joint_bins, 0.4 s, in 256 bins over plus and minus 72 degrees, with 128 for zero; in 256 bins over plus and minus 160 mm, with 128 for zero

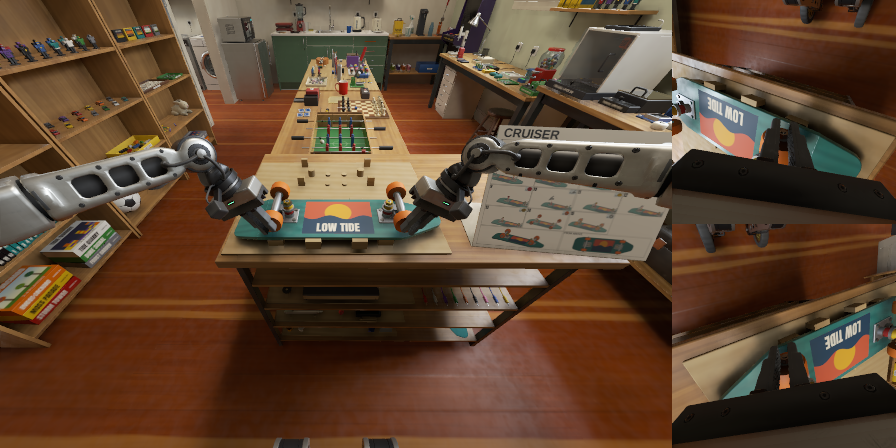R joints 93 48 -109 88 -64 58 -149, 490 -174 89, 0 44 -90, 1 90 44, 12. L joints 77 47 -84 87 -77 69 -146, 493 162 88, 0 -45 -89, 1 89 -45, 12. Torso joints 456. Base. Head 0 45. Camera 121 -1 471, 71 0 -71, 0 -100 0

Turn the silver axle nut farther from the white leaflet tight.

128 128 128 128 128 128 128 0 129 127 127 128 126 130 130 0 128 128 128 128 128 128
